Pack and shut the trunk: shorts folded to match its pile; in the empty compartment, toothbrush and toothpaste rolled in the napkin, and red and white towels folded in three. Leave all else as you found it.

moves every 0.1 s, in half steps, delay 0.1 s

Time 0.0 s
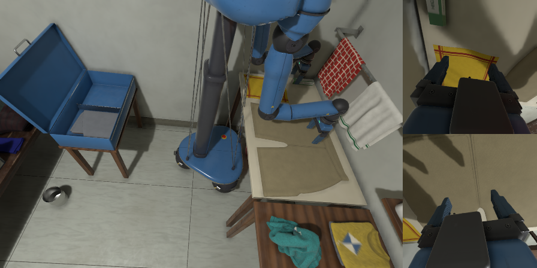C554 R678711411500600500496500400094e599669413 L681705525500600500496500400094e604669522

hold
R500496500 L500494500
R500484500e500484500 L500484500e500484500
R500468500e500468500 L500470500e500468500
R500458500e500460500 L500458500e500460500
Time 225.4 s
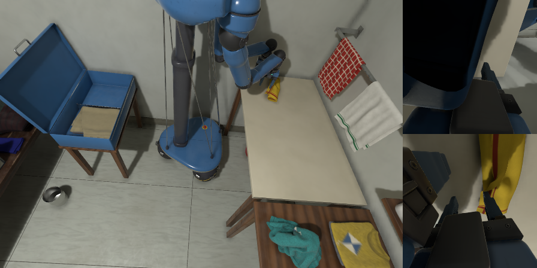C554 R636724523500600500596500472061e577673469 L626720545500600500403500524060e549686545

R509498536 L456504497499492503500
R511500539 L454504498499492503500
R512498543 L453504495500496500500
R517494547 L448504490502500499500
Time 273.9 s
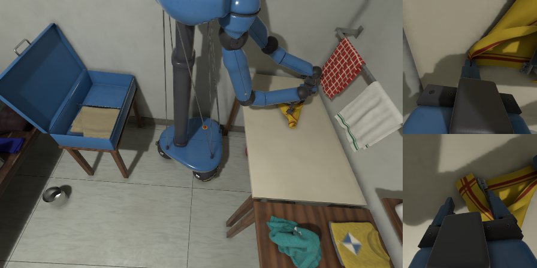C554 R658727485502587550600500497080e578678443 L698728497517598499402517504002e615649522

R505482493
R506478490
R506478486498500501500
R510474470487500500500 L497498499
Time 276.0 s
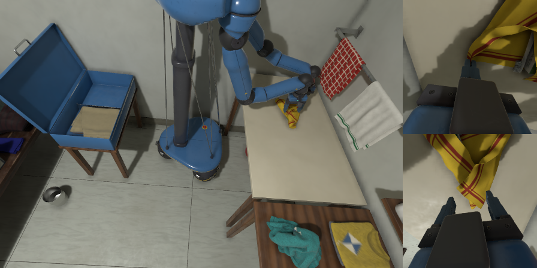C554 R662716460522597498597477494073e574680444 L694727496517598499402517504002e610655522

R485500505498504470500
R485500505497504468493
R483500506497502468500
R482498504498502470493
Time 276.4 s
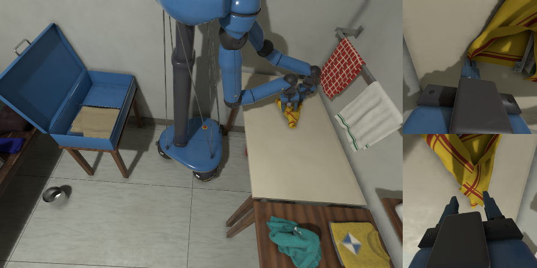C554 R659716461545589495589455492059e558685442 L695727496517598499402517504002e610655522

R482498504498504470500
R488506504498504470493
R495516503496502470500
R498518501497500472493
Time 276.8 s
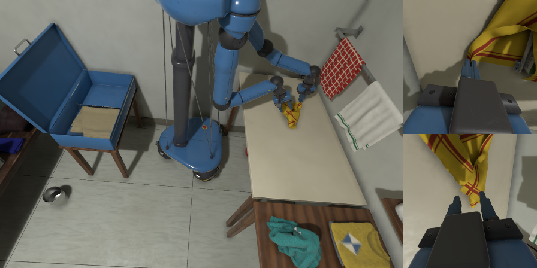C554 R656717462564576492576435491045e545686438 L694727496517598499402517504002e610655522

R496518502497500472500
R496518502497502472496
R496518502496502470500
R495516503496500470500
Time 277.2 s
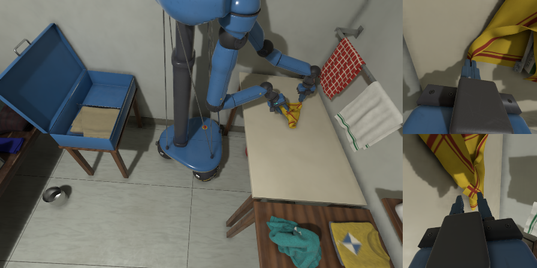C554 R656721462577563491562422492034e538686436 L694727496517598499402517504002e610655522

R495516503496500475500
R497510504499500485500
hold
R500498500
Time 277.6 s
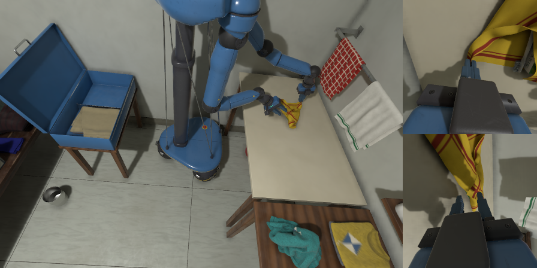C554 R655723463586550490550413494034e533686433 L694727496517598499402517504002e610655522

hold
R502500499
R510506497
R519510497
R521508498
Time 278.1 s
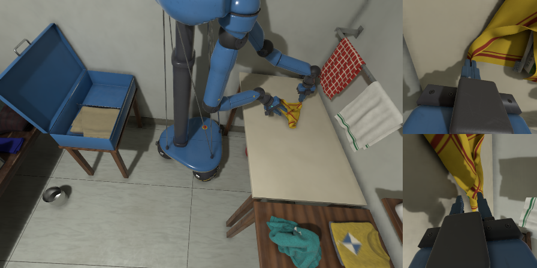C554 R656724462586550490550414494034e535686434 L694727496517598499402517504002e610655522

R523502497
R523500497
R521500496
R513500498
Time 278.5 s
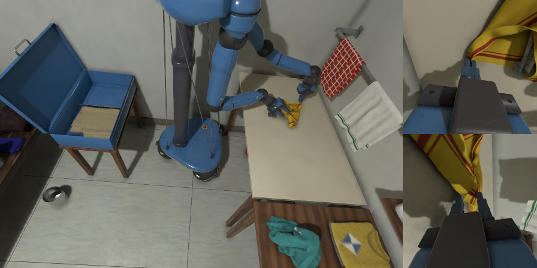C554 R662725462586550490550414494034e539686436 L694727496517598499402517504002e610655522

hold
hold
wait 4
R499498503
hold
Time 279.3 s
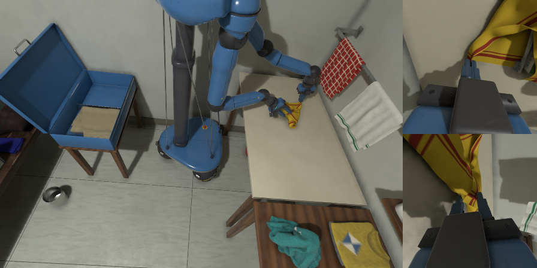C554 R663725462586550490550414494034e539686436 L694727496517598499402517504002e610655522

hold
hold
R497498499500500500466
R495494498
R494492501
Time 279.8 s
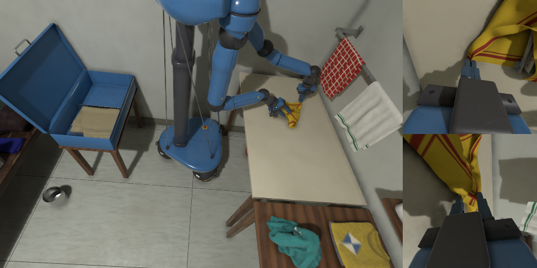C554 R662724462586550490550414494034e539686436 L694727496517598499402517504002e610655522

R494494501499500503500
R496494500
R496494500501500502500
R496494500502500504500
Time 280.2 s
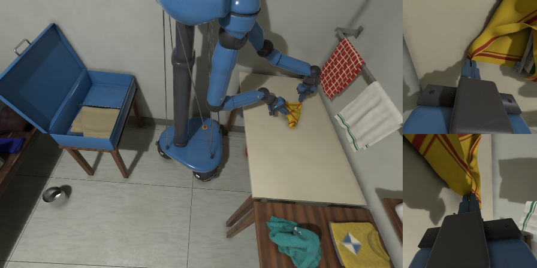C554 R661723462585551490551414494002e538686436 L694727496517598499402517504002e610655522

R496496500500500504500
hold
hold
hold
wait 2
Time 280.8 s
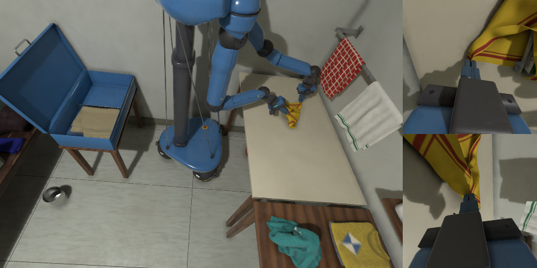C554 R661722462584553490553415494002e538686436 L694727496517598499402517504002e610655522

R503494492504492509500 L493492499500498500500
R509486487510486515500 L488484499500496500500
R511482486513482516500 L487482500500496500500
R511484486513482516500 L487482500
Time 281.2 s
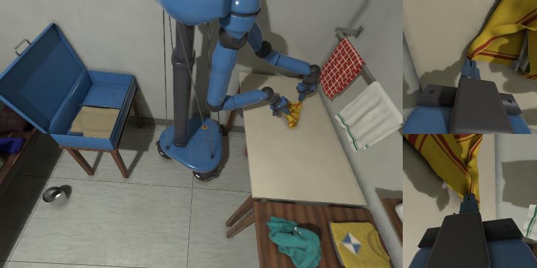C554 R662720460579561501561421494002e539686436 L692724496518598499402518501002e607658523

R511484486512482519500 L486484498500496500500
R509484487512482519500 L487482500
R509484487513482516500 L485482501501496502500
R509482487513482516500 L487482500
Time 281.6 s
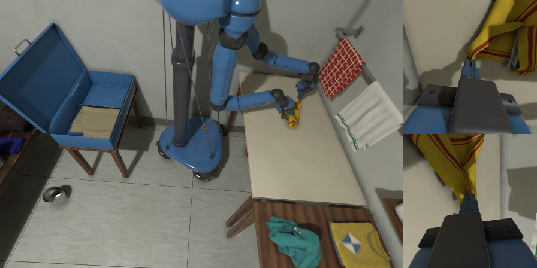C554 R664717457571569515570429495002e543686437 L690721496518598500402518499002e605660523

R509482487512480519500 L487484500500496500500
R508484485512482519500 L485484501500496500500
R512486483512484519500 L481484498501496502500
R515490481512486521500 L477484498
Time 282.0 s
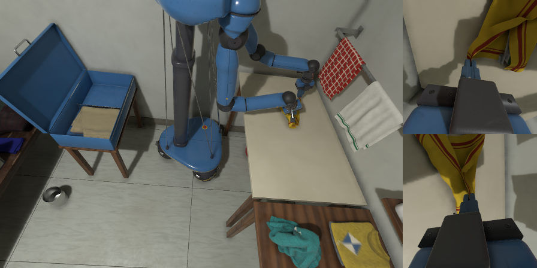C554 R667713453556576533580441500002e556685437 L686716496517599501402517496002e601664524

R517492480513488522500 L475484499499496503500
R517492480513488522500 L473484500
R516492479511488521500 L473486500501496502500
R514490479511488521500 L475486499501496502500
